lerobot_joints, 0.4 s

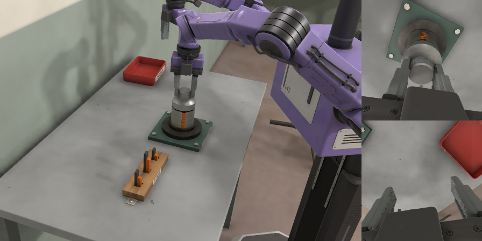R joints 147 90 53 110 -28 -140 49, 403 -448 208, 0 0 -100, 44 -90 -1, 94. L joints 129 -18 61 72 -15 -84 168, 415 -164 151, 0 0 -100, 96 -28 0, 40. Torso joints 728. Base. Camera 674 861 722, -20 -82 -54, -98 19 7
{"right_j1.pos": 146.8, "right_j2.pos": 89.6, "right_j3.pos": 53.4, "right_j4.pos": 109.7, "right_j5.pos": -28.3, "right_j6.pos": -140.0, "right_j7.pos": 49.2, "right_grip.pos": 100, "left_j1.pos": 128.8, "left_j2.pos": -17.7, "left_j3.pos": 61.2, "left_j4.pos": 72.0, "left_j5.pos": -14.5, "left_j6.pos": -83.8, "left_j7.pos": 168.3, "left_grip.pos": 42, "t1.pos": 727.5, "forward.pos": 0.0, "left.pos": 0.0, "turn_left.pos": 0.0}

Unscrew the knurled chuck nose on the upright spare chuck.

{"right_j1.pos": 146.8, "right_j2.pos": 89.7, "right_j3.pos": 53.5, "right_j4.pos": 109.8, "right_j5.pos": -28.3, "right_j6.pos": -140.1, "right_j7.pos": 49.2, "right_grip.pos": 100, "left_j1.pos": 129.0, "left_j2.pos": -17.7, "left_j3.pos": 61.3, "left_j4.pos": 71.8, "left_j5.pos": -14.2, "left_j6.pos": -84.2, "left_j7.pos": 169.3, "left_grip.pos": 32, "t1.pos": 727.9, "forward.pos": 0.0, "left.pos": 0.0, "turn_left.pos": 0.0}
